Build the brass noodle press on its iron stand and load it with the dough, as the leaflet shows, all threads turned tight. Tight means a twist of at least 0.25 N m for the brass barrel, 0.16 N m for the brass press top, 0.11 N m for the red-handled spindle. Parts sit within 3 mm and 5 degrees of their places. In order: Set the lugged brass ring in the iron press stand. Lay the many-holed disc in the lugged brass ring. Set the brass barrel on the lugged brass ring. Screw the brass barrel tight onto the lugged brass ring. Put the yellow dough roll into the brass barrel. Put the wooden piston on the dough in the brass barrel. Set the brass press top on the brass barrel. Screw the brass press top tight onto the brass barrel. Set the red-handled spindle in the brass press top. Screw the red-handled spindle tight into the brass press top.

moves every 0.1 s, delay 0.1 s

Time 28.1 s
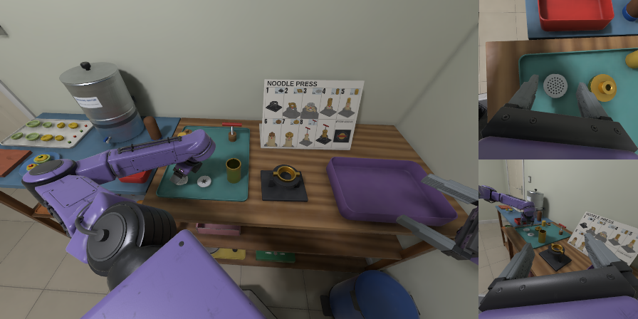C548 R587578299431507572566465566094e615542182 L443637360448583518531499595072e397585312

hold
hold
L496508500
L493516501499500500500
L491523501
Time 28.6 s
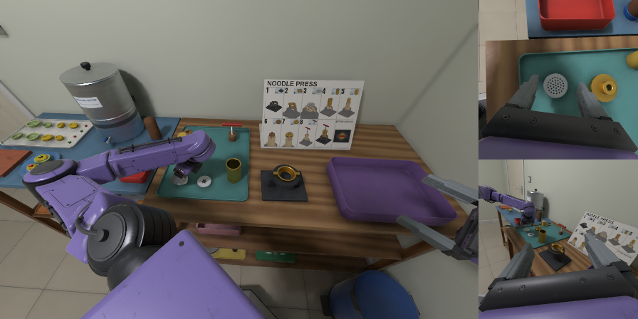C548 R587578299431507572566465566094e615542182 L443638360448584518531499595072e397586312

L491524502
L494519501
hold
hold
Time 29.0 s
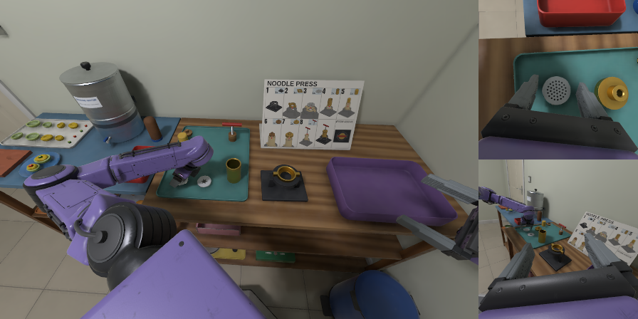C548 R587578299431507572566465566094e615542182 L440645360448584517531501595072e396588310

hold
hold
L500500500500500500493
hold
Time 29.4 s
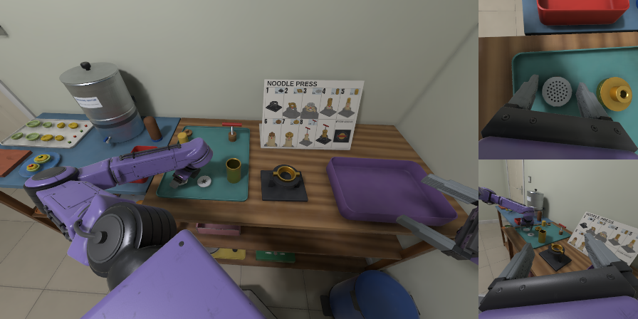C548 R587578299431507572566465566094e615542182 L440646360448584517531500595072e396589310

L500500500500500500493
hold
L500500500500500500493
hold
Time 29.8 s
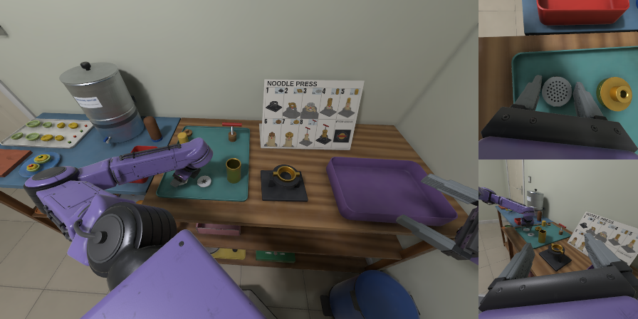C548 R587578299431507572566465566094e615542182 L440646360448584517531500595055e396589310

L500500500500500500493
hold
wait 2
L500489500
L503477502500502500500
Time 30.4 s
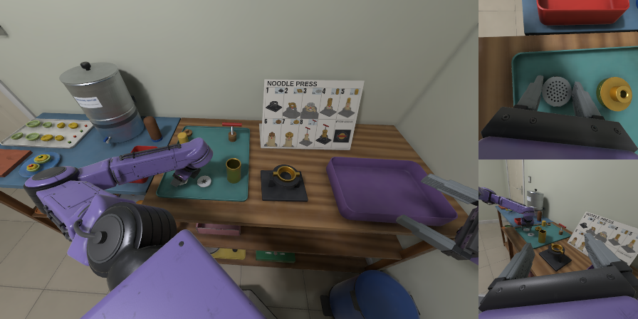C548 R587578299431507572566465566094e615542182 L440646360448584517531500595055e396589310

L515466511500509500500
L531461521500518501500
L550465533500528501500
L564472542500535500500
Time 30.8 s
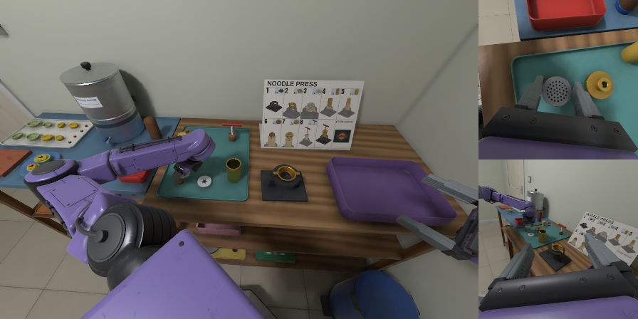C548 R587578299431507572566465566094e615542182 L445636364450584522541501591055e397586313

L573478547500540500500
L578481548500543499500
L582482544500545499500
L586483537500547498500
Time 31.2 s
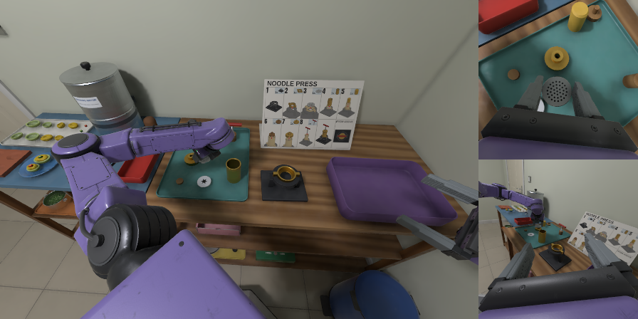C548 R587578299431507572566465566094e615542182 L466630378462584540574502567055e407578327

L589483525500549498500
L592483512500551498500
L593484495500552498500
L591485480500552499500
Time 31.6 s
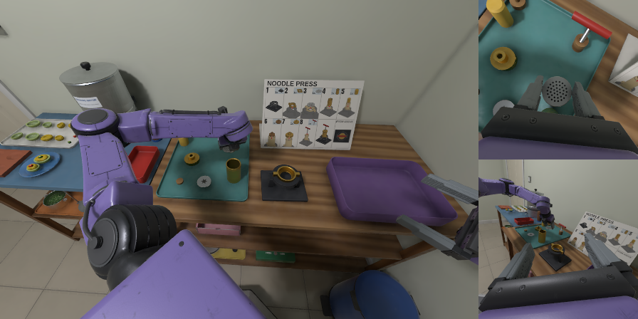C548 R587578299431507572566465566094e615542182 L493624386487584553598501522055e418568337

L587487465500550499500
L583488454500548499500e527487512
L579490446500546498500
L576491443499545499500
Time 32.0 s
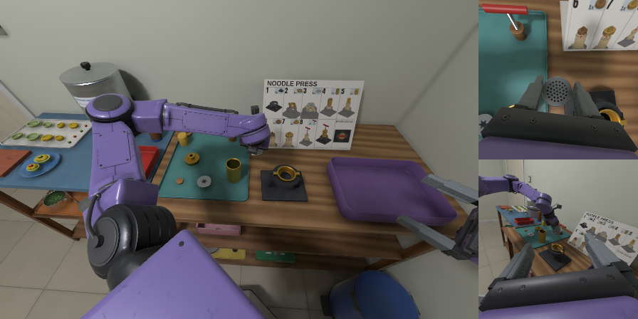C548 R587578299431507572566465566094e615542182 L520620376515584552596501470055e427562342

L570496445499542499500
L562502449499537499500
L544513462499527499500
L527520477
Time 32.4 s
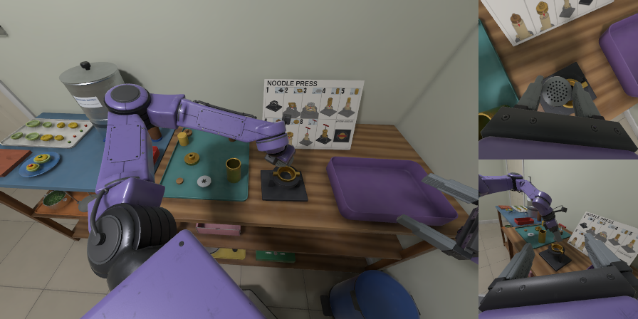C548 R587578299431507572566465566094e614542182 L541619360536584541575501433055e438558345

L512519489499508499500
hold
hold
hold
